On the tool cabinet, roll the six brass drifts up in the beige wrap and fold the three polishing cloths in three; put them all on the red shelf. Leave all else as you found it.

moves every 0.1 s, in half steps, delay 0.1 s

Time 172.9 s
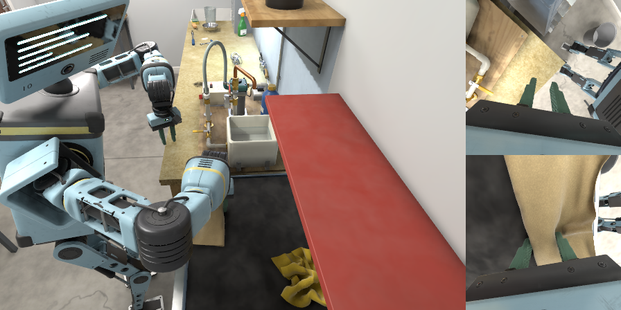C542 R488684388500600500400500493046e470607316 L439664453500600499415500447028e413609526

hold
hold
hold
L500500500
R500500500500500500490
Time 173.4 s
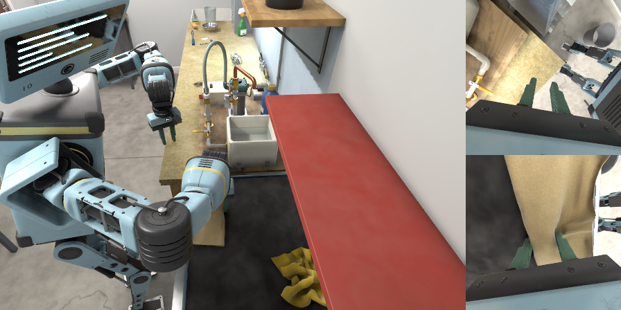C542 R488684388500600500400500493046e470607316 L439664453500600499415500447028e413609526

hold
hold
R500502500499500502490
R500500500499500502490
R500500500500500500490
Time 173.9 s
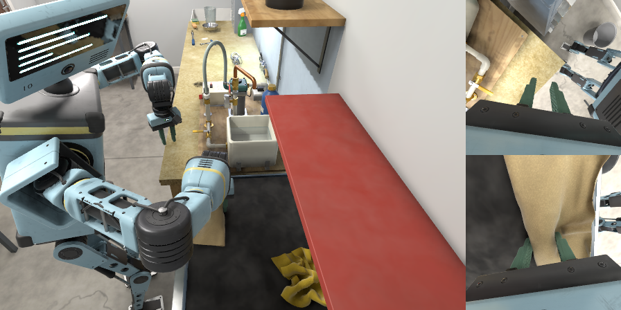C542 R488684388500600500400500493043e471607316 L439664453500600499415500447028e413609526

hold
hold
hold
hold
hold
